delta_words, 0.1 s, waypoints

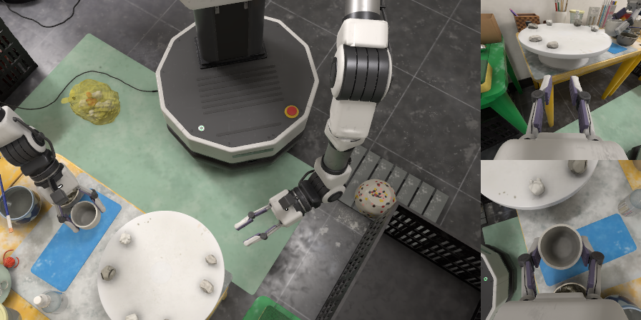R -357 991 238, 41 77 -49, -77 0 -64, 60. L 8 1014 204, -85 21 -47, -48 0 87, 31. Camera 1073, 0 93 36, 100 1 0

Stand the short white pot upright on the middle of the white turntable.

R right 15 up 22 near 6 tipaway 0 close 6 L right 0 tipaway 0
